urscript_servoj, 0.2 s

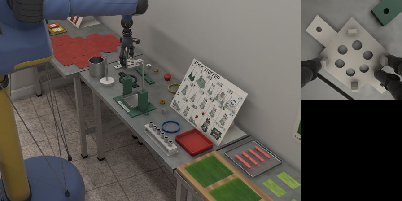R joints 81 -6 -113 72 -67 -3 -56, 722 231 33, 0 0 -100, -71 -71 0, 102, tips 0 -63 178, 15 69 178, -15 54 179. Torso joints 815. Base. Camera -200 -2009 1330, 36 75 -56, 90 -43 1
servoj([1.4059, -0.0971, -1.9666, 1.2583, -1.1631, -0.0517, -0.9777])
rq_move(84)
set_thumb([0.000, -0.063, 0.178])
set_index([0.015, 0.069, 0.178])
set_middle([-0.015, 0.054, 0.179])
set_torso([0.815])
set_base([0.000, 0.000, 0.0000])

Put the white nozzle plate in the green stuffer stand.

servoj([1.4062, -0.0965, -1.9667, 1.2604, -1.1624, -0.0541, -0.9765])
rq_move(114)
set_thumb([0.000, -0.045, 0.177])
set_index([0.015, 0.043, 0.178])
set_middle([-0.015, 0.046, 0.178])
set_base([0.000, 0.000, -0.0001])
